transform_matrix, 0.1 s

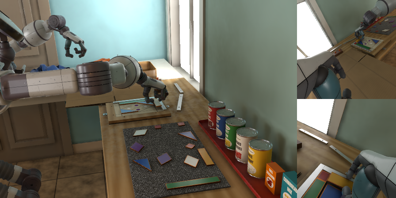R 855 -4 34, 7 16 -98, 100 -8 5, 11, tips 24 35 134, 26 78 136, 9 55 79. L 480 441 222, -7 -16 -98, -91 41 0, 19, tips 25 -31 133, 25 -86 135, 9 -54 93. Camera 448 -1509 641, 22 91 -35, 97 -26 -6
right matrix: 0.075 0.995 0.065 0.855 0.983 -0.085 0.164 -0.004 0.169 0.052 -0.984 0.034; gripper: 0.011; thumb: 0.024 0.035 0.134; index: 0.026 0.078 0.136; middle: 0.009 0.055 0.079
left matrix: -0.407 -0.911 -0.070 0.480 -0.897 0.413 -0.160 0.441 0.174 -0.002 -0.985 0.222; gripper: 0.019; thumb: 0.025 -0.031 0.133; index: 0.025 -0.086 0.135; middle: 0.009 -0.054 0.093

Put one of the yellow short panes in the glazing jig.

right matrix: 0.073 0.995 0.063 0.855 0.983 -0.083 0.165 -0.004 0.169 0.050 -0.984 0.029; gripper: 0.000; thumb: 0.025 0.047 0.129; index: 0.028 0.067 0.130
left middle: 0.008 -0.054 0.092
